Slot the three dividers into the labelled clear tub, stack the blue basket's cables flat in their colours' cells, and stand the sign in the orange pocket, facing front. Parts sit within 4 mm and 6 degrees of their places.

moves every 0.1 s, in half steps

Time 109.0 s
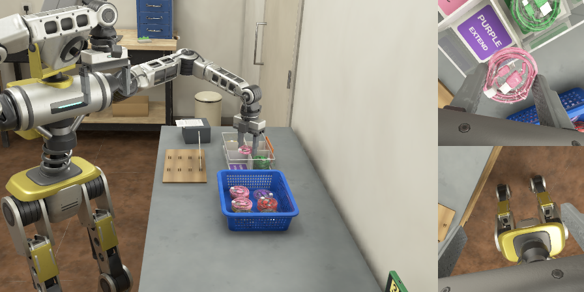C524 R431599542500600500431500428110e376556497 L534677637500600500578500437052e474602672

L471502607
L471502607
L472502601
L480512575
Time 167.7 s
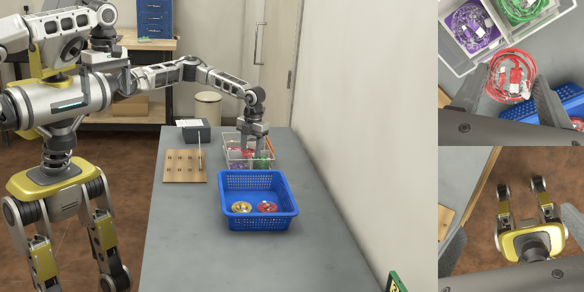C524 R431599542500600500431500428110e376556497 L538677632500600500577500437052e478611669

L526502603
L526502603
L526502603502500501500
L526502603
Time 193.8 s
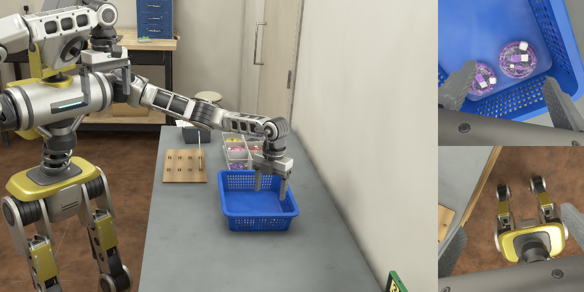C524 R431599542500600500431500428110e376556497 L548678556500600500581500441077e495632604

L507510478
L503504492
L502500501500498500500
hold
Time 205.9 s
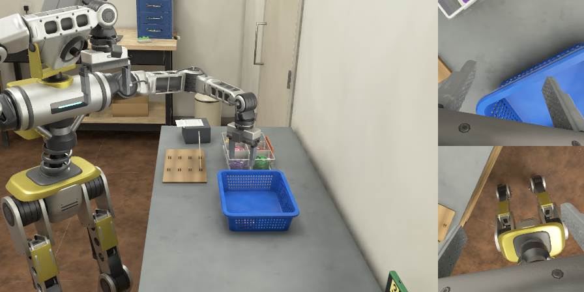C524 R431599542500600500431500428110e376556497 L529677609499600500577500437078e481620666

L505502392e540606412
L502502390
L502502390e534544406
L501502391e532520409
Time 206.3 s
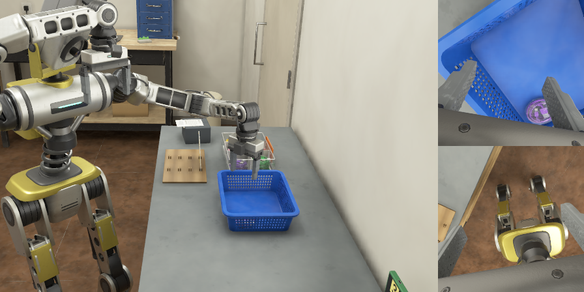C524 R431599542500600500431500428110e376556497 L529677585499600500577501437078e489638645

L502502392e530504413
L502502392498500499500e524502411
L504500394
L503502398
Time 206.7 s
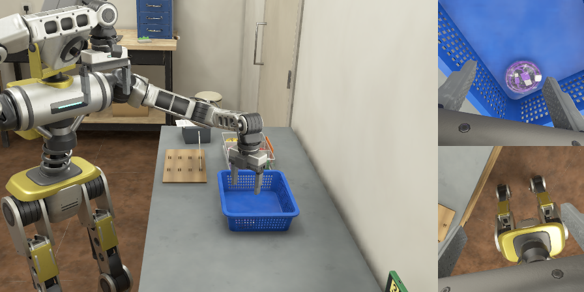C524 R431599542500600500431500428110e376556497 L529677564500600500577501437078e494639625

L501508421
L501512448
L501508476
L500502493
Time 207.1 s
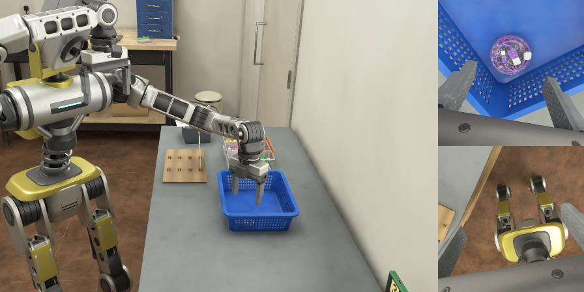C524 R431599542500600500431500427110e376556497 L530679552500600500577500437078e494639613

hold
hold
hold
L498530499500496500500
L497560498500494500500
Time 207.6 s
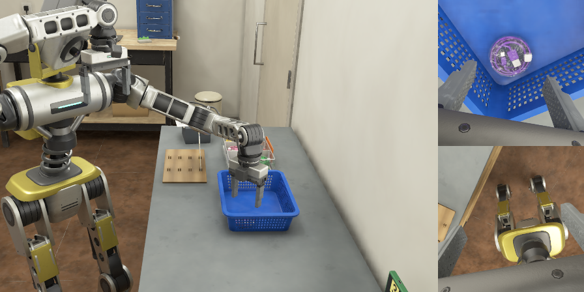C524 R431599542500600500431500428110e376556497 L529683552500600500579500438078e494640613

L497574498500492500500
L498572496500494500500
L498564499500496500500
L500550500
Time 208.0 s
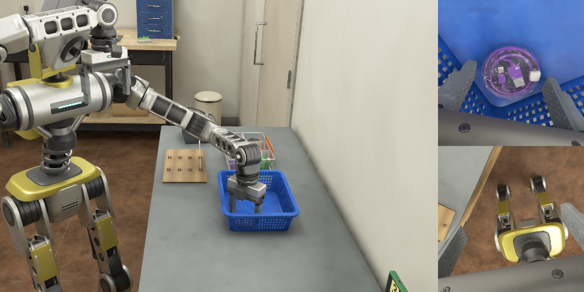C524 R431599542500600500431500428110e376556497 L529696551500600500581500441078e492645613

L500528500
hold
hold
L500502500500500500475
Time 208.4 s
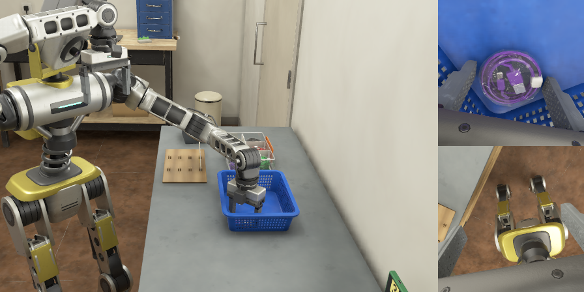C524 R431599542500600500431500428110e376556497 L529700551500600500581500441077e491646613

hold
hold
hold
L499502502500502500497
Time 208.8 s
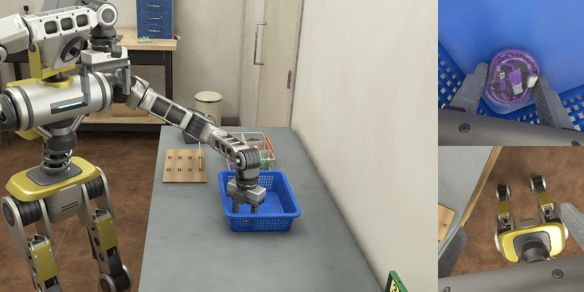C524 R431599542500600500431500428110e376556497 L529700551500600500581500441050e491646613

hold
hold
hold
L500472500
L500442500
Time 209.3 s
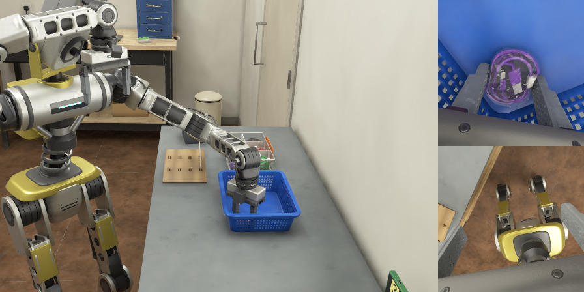C524 R431599542500600500431500428110e376556497 L529699551500600500581500441050e491646613

L502414501e512476501
L500404507
L501420533
L499446562e509474559
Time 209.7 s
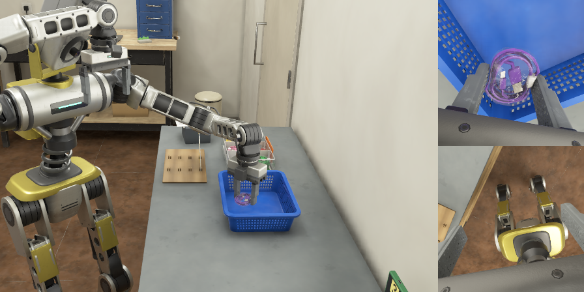C524 R431599542500600500431500428110e376556497 L529680554500600500581500441050e494640616

L500476587e503476587
L498494600
L496502606502502501500
L498502608
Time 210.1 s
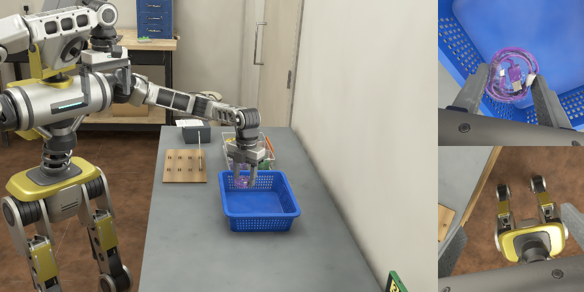C524 R432599542500600500431500428110e376557497 L529676572500600500580500441050e493636636

L499502606
L499502606499502502500
L499500606
L498500608502502501500
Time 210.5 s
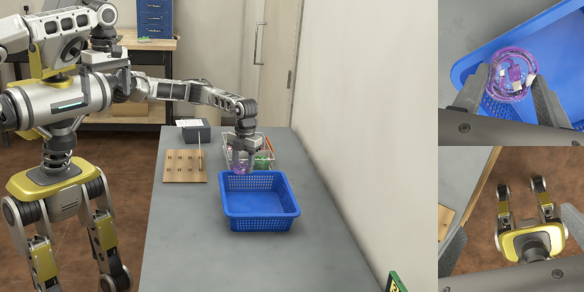C524 R432599542500600500431500428110e376557497 L529677598500600500579500439050e486627657

L496500606502502501500
L497502605
L499502606500502500500
L498500608
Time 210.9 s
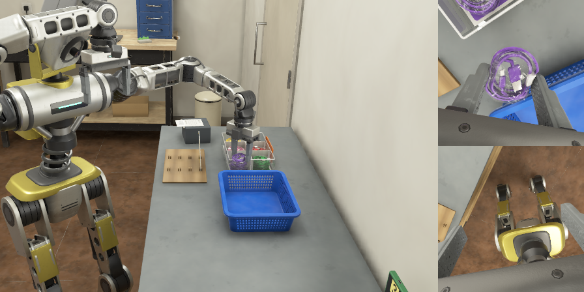C524 R431599542500600500431500428110e376557497 L528677619500600500579500438050e477609670

L499500606
L498502600500502500500
L498512573
L500520544
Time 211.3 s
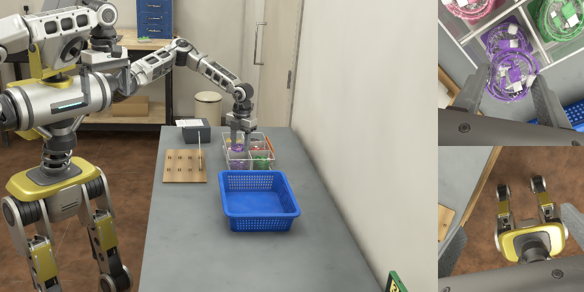C524 R431599542500600500431500428110e376556497 L528678642500600500578500437050e469596674

L500516520
hold
hold
L500500500
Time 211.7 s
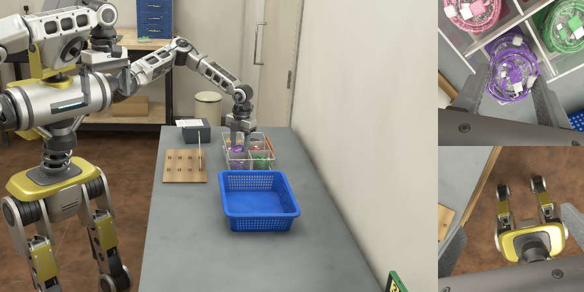C524 R431599542500600500431500428110e376556497 L528680645500600500578500437050e469596675

L500504500
L500526500
L500550500
L500554500
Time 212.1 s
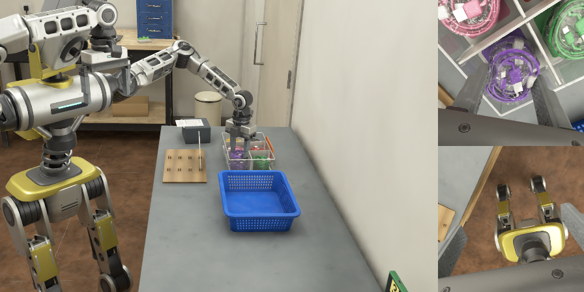C524 R431599542500600500431500428110e376556497 L528686645500600500578500437050e471598674

L500544500502500501515
L500522500
L500506500
hold
hold
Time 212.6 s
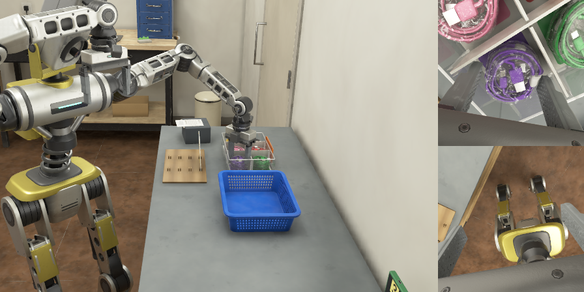C524 R431599542500600500431500428110e376556497 L528692645500600501578501437065e472601673

hold
L500466500
L500430500
L497408500
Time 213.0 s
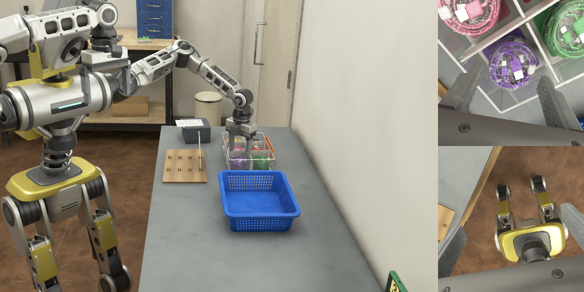C524 R432599542500600500431500428110e376556497 L528684645500600501578501437065e470598674

L490406500500498500500
L474414501498488499500
L455428504498476499469
L434444506498464499500
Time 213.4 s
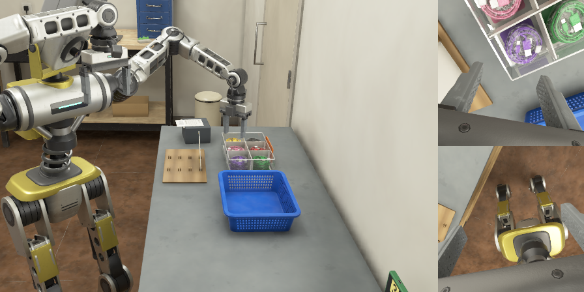C524 R432599542500600500431500428110e376556497 L522666645501600500583499444063e462586676

L419458505498454499500
L411466506498450496500
L410468508498450496500
L410468508497450498500e406466506
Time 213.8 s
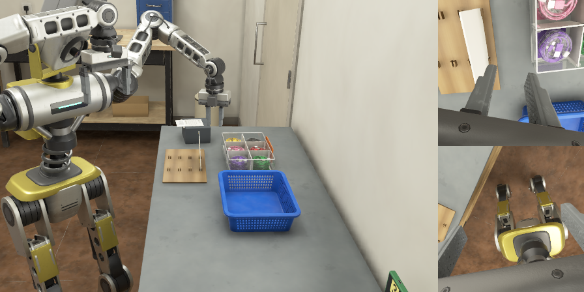C524 R431599542500600500431500428110e376556497 L504657647504600500597496477034e443573677

L415472507498454499500e407496518
L436486505498466499500e427518521
L460498503500478500500e457524518
L483502500e483516510
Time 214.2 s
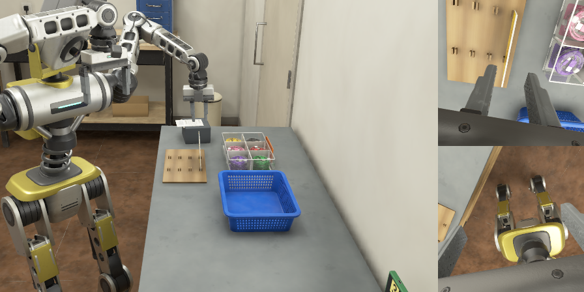C524 R431599542500600500431500428110e376556497 L489654648506600500600494505034e427575681

L496500499500496500500
hold
hold
L502524501500500503488e513518512
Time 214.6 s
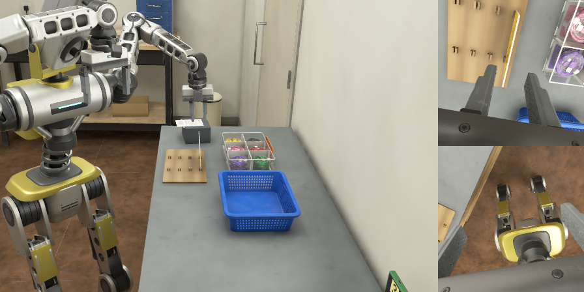C524 R431599542500600500431500427110e376557497 L489654648506600500600494506034e426575681

L502550501e521532518
L503566502e527528515
L502568501e530518507
L501558498
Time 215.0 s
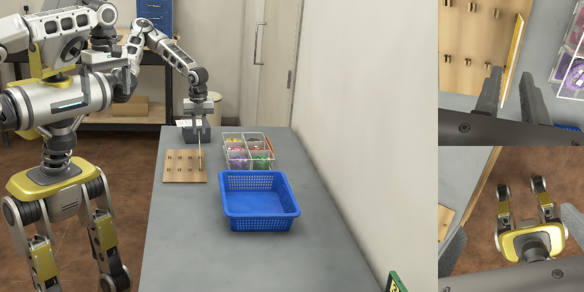C524 R431599542500600500431500428110e376556497 L489668648504600500600496506022e432581684

L501548498
L503540500
L502534501
L502520501
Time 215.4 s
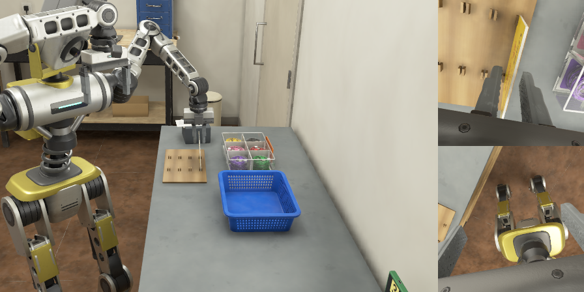C524 R432599542500600500431500428110e376556497 L490676648504600500600496506022e438583684

hold
hold
L500498500501500498478
hold
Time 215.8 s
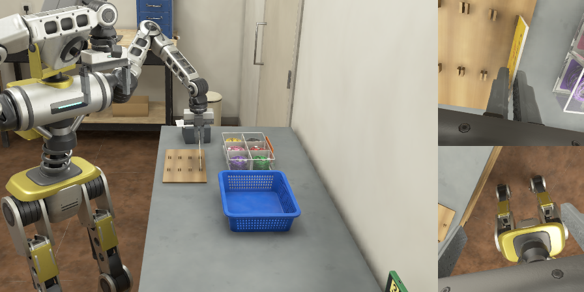C524 R431599542500600500431500428110e376556497 L490677648505600500600495506007e438583684

L500500500500500500500
hold
hold
hold
L497478500
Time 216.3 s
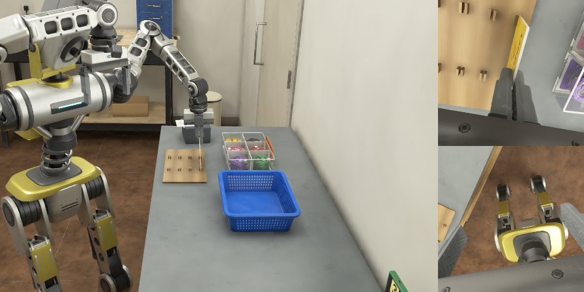C524 R432599542500600500431500428110e376556497 L490676648505600501600495506002e438583684

L497452500
L496428499
L498418499e458488499
L514424505
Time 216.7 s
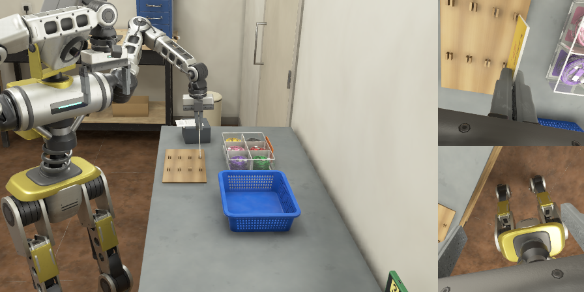C524 R431599542500600500431500428110e376556497 L489662648505600501600495506002e430580684

L536440512
L565466520499498502500
L585490526500498503500
L595504530500498503500
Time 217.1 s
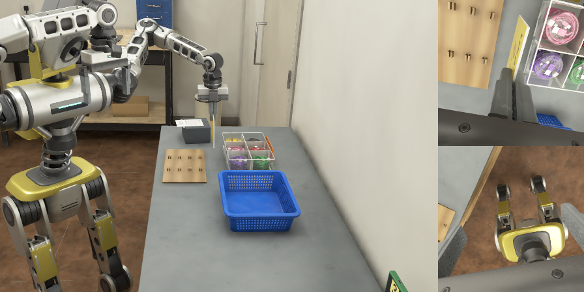C524 R431599542500600500431500428110e376556497 L504654653503600500600497507002e438581683

L596506531
L596504531500500500500
L595504530500498500500
L596506531502498501500
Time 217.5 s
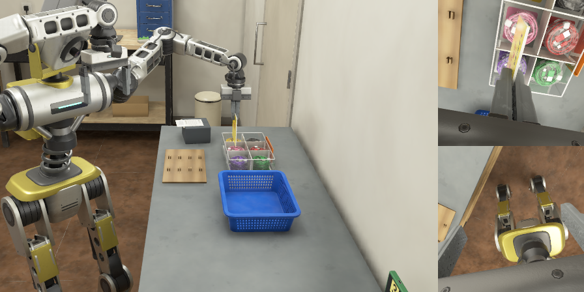C524 R431599542500600500431500428110e376556497 L525655659502600499600498508002e454588681

L596506531
L597504530
L593502529501498498500
L572504523502498501500
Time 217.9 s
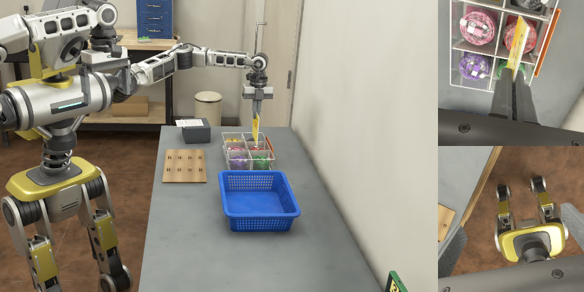C524 R432599542500600500431500428110e376556497 L545656665501600499600499509002e471601674

L551506518
L543504516
L540502517501498498500e551562448
L538508513e548534441
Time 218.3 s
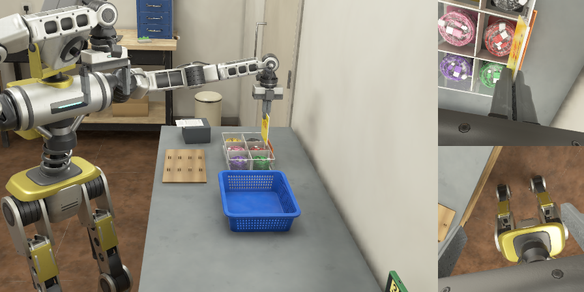C524 R432599542500600500431500427110e376556497 L554657668500600498600500510002e482616664

L536514509503498500500
L525516506504500501500
hold
L505500504
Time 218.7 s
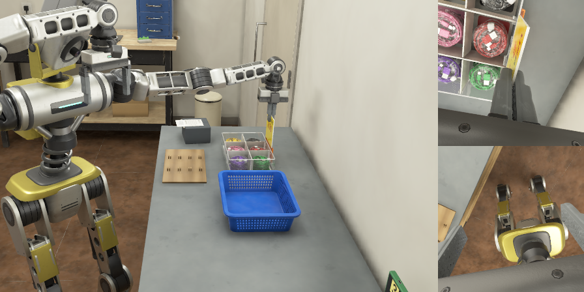C524 R432599542500600500431500428110e376556497 L558659669499600500600501510002e489618654

hold
hold
L504508501
L508518503
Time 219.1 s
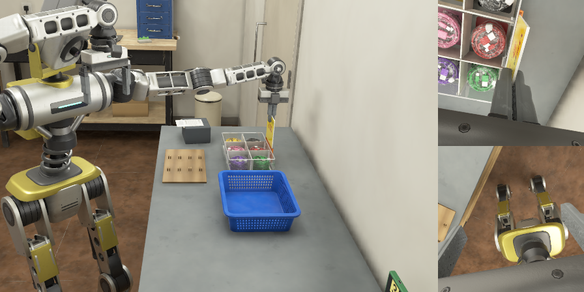C524 R431599542500600500431500428110e376556497 L559661670500600500600500510002e489618654

L506524502
L502524501
L500534500500500497500
L500542500
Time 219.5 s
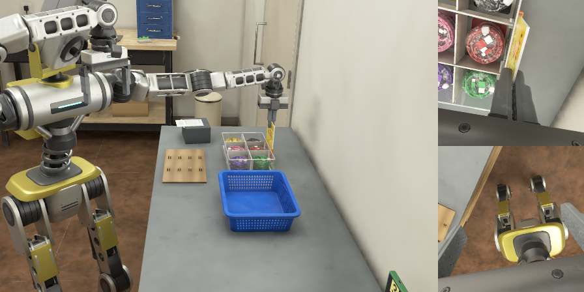C524 R431599542500600500431500427110e376556497 L559668670500600500599500510002e489620654

L500546500
L500542500
L502526501
hold
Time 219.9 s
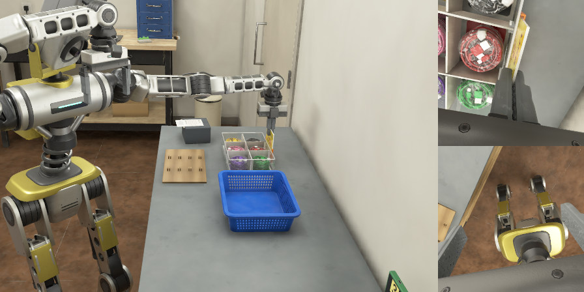C524 R431599542500600500431500428110e376556497 L559675670500600500599500510002e488623655

hold
hold
L501500498500500500514
hold
hold
